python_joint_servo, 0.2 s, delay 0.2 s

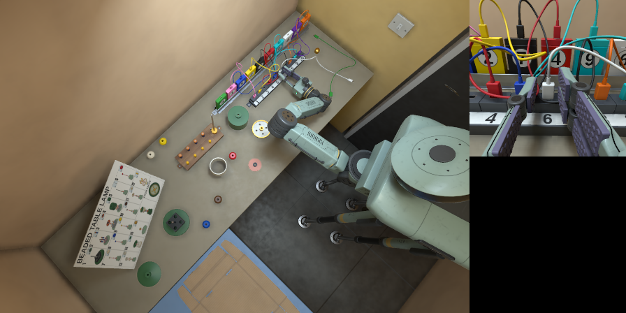R joints -3 104 123 125 -6 -100 53, 701 -344 67, 96 -25 -9, -25 -97 1, 27. Torso joints 610. Base. Camera 563 445 1440, 10 -21 -97, -87 -49 1
arm.servo_j([-0.056, 1.812, 2.140, 2.183, -0.098, -1.743, 0.928])
arm.gripper.move(0.027)
torso.move(0.610)
base.move(0.000, 0.000, 0.000)

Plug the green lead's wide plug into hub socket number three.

arm.servo_j([-0.104, 1.897, 1.985, 2.327, -0.370, -1.718, 1.072])
